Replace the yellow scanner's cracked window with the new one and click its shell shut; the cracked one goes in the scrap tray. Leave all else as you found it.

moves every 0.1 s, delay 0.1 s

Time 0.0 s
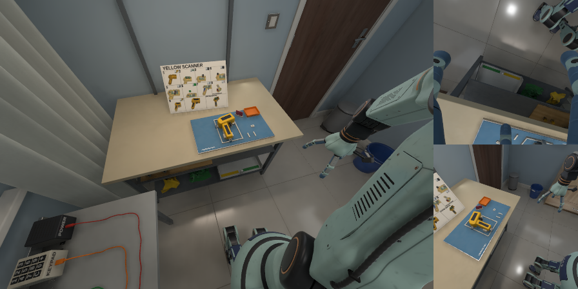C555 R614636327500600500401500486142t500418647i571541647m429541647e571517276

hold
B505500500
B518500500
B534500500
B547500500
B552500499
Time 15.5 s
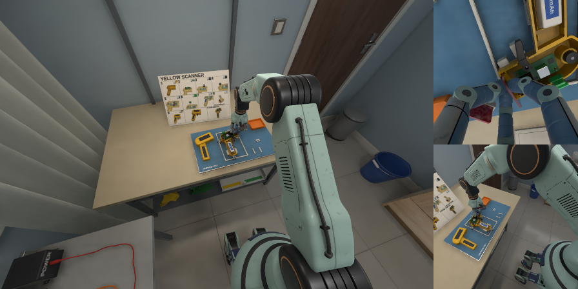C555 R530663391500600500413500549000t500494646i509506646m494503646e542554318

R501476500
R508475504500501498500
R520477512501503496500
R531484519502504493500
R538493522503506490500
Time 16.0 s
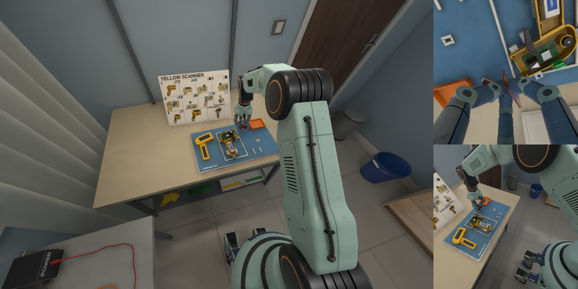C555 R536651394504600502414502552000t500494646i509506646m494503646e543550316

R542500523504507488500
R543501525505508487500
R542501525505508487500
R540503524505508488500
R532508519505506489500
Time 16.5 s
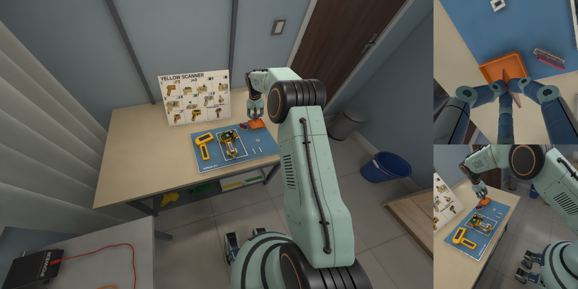C555 R559650407525597507424515563000t500494646i509506646m494503646e548558321

R520514512504504492500
R509514506502502495500
R502508502501501498500
hold
hold
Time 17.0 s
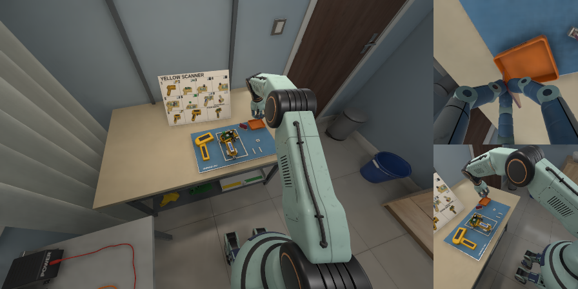C555 R567655412535593509430520569000t500494646i509506646m494503646e549567325

hold
R500510500
R500520500
R500523500
R500519500
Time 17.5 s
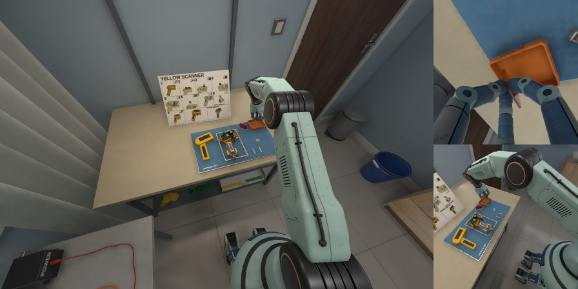C555 R567660412535593509430520568000t500494646i509506646m494503646e549569326

R500511500
R500504500
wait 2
Rt500511493i485490490m514492490
Rt500504498i495497497m505497497
Rt500499500i501500500m499501500
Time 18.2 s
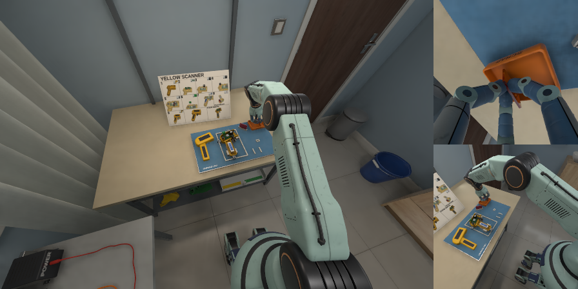C555 R567665412535593509430520569000t500494646i509506646m494503646e549572327

Rt500497500i503501500m497502500
Rt500495500i504502500m496502500
Rt500489500i509505499m492505500
Rt500490500m492504500
Ri503501500
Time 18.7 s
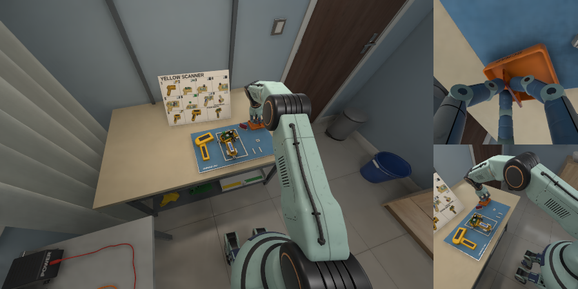C555 R567665412535593509430520568010t500488646i514508646m490506646e549572327

hold
hold
hold
hold
hold
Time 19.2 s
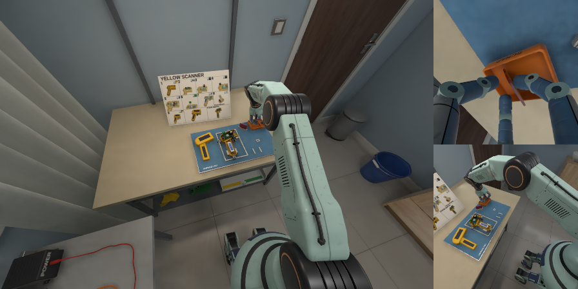C555 R567665412535593509430520568022t500481646i517510646m484509646e549572327

R500499500
R500498500
R497491499
R493484498500499500500
R490478497499495502500
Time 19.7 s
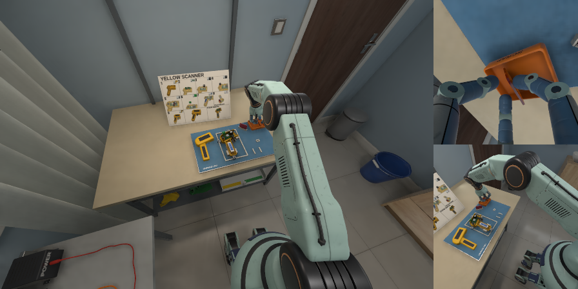C555 R567663412535593509430520568022t500481646i517510646m484509646e549571326

R488478496497490504500
R485483495494483507500
R481491493492477510500
R480496493492474511500
R479499493492474512500
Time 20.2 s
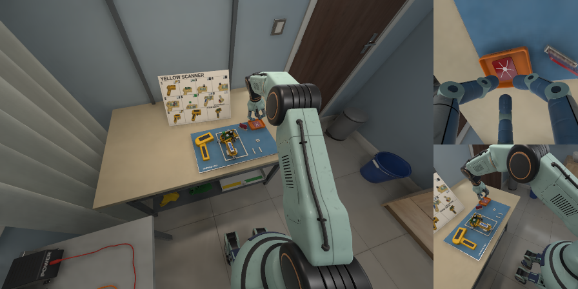C555 R559654409523597509414516548022t500481646i517509646m484509646e549562323

R477500492492474512500
R476501492492476511500
R480508493494482508500
R486514495496489505500
R493510498
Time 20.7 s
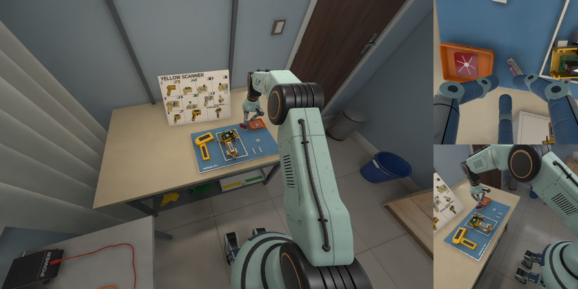C555 R546655405502600501400502504022t500481646i517509646m484509646e549562323

R498503499500499501500
hold
R501500500
hold
hold
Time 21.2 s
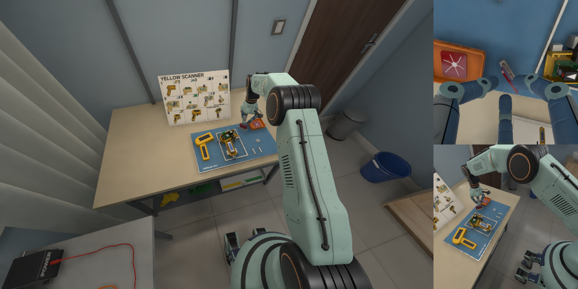C555 R544658404500600500400500500022t500481646i517509646m484509646e549563324

R500508500500499500500
R500516500500498500500
R500518500500498500500
R500515500
R500509500
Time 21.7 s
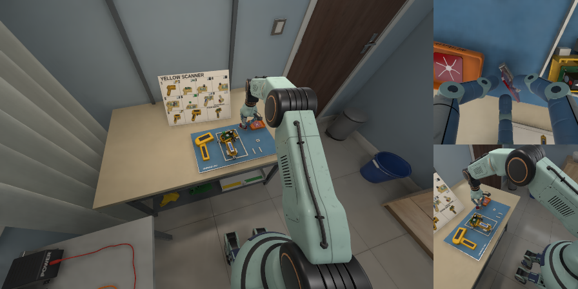C555 R544664404500600500400500498022t500481646i517509646m484509646e549566325

R500503500
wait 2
Rt500504500i496498500m504498500
hold
Ri496498500
Rt500504500i496498500m504498500
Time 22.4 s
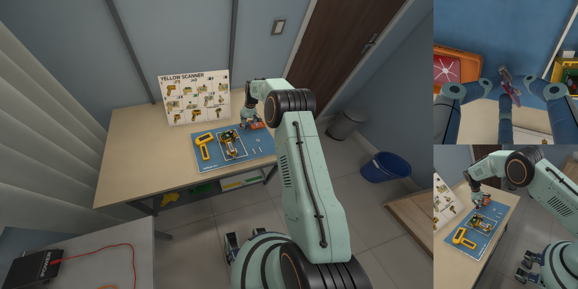C555 R544665404500600500400500498017t500484646i514508647m486508646e549567325

Rt500504500i496498500m504498500
Ri496498500
Rt500504500i496497500m504498500
Rt500504500i496497500m504498500
Rt500500501i500500499m504498500
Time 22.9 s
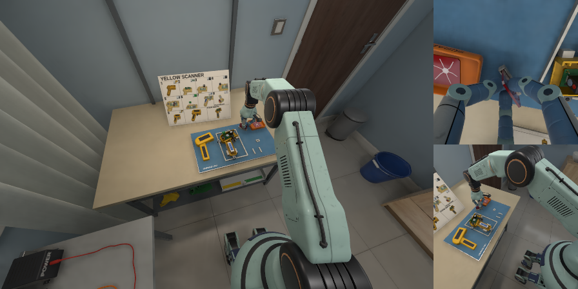C555 R544665404500600500400500498007t500489646i510506647m490505647e549567325

Rt500498500i500500499m505497500
Rt500501499i496498498m502499499
Rt500508496i488493494m509495494
Rt500514493i481489489m515492489
Rt500517491i478487485m520490485
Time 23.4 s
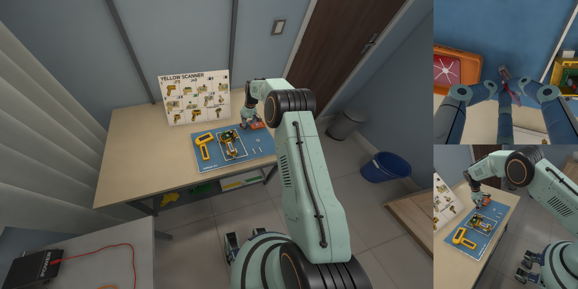C555 R544665404500600500400500498003t500490646i509505647m493503647e549567325

R500499500
R500492500t500514492m519491487
R500484500m518491487
R498475498
R494471494500503500500
